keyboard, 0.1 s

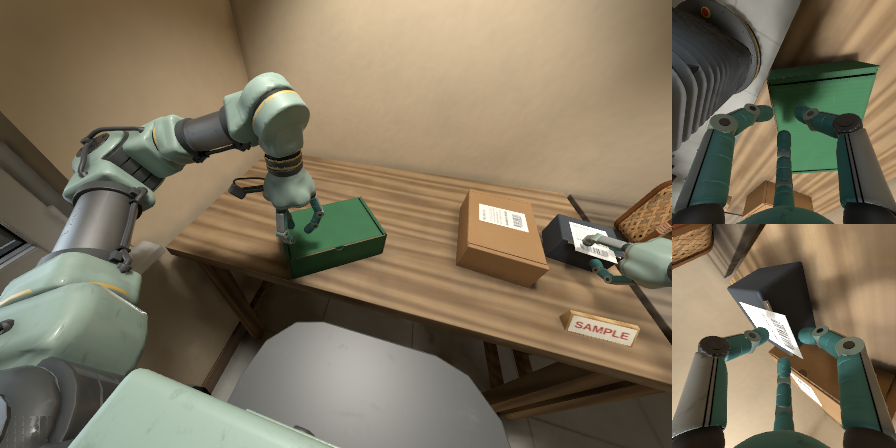R 607 405 322, 20 62 76, -92 39 -8, 40, tips 0 -28 147, 24 14 147, -24 14 147. L -85 346 336, 0 100 0, -67 0 74, 29, tips 0 22 147, 20 -11 147, -20 -11 147. Base. Camera 495, 0 70 71, 100 0 0

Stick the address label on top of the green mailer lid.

-
